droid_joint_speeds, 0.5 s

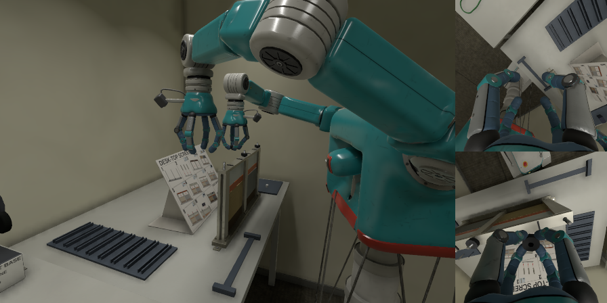R joints 97 47 -66 96 -77 100 -128, 454 -129 328, 0 0 -100, 95 32 0, 21, tips 0 -17 122, 16 0 122, 0 17 122, -18 0 122. L joints 116 48 -91 81 -61 91 48, 499 152 372, 0 0 -100, 99 -11 0, 50, tips 0 32 123, 32 0 123, 0 -32 123, -32 0 123. Torso joints 398. Base. Camera 335 708 477, 16 -97 -19, -98 -17 3

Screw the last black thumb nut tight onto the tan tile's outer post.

[0.11, -0.40, -0.02, -0.43, -0.07, 0.03, -0.46, 0.95, 0.000, 0.000, 0.000, 0.000, 0.000, 0.000, 0.000, 0.000, 0.000, 0.000, 0.000, 0.000, 0.00, 0.00, 0.00, 0.00, 0.00, 0.00, 0.00, 0.60, 0.000, 0.000, 0.000, 0.000, 0.000, 0.000, 0.000, 0.000, 0.000, 0.000, 0.000, 0.000, 0.001, 0.000, 0.000, 0.000]
